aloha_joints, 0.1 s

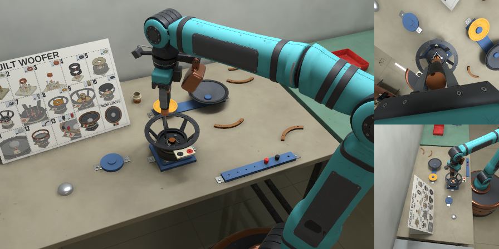R joints -38 -13 109 1 84 154, 418 284 215, -1 1 -100, 90 -44 -1, 33. Camera -450 467 901, 72 -21 -66, -25 -97 3
[-0.667, -0.234, 1.905, 0.011, 1.472, 2.695, 0.30]

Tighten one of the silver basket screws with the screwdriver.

[-0.666, -0.234, 1.899, 0.011, 1.480, 2.706, 0.21]
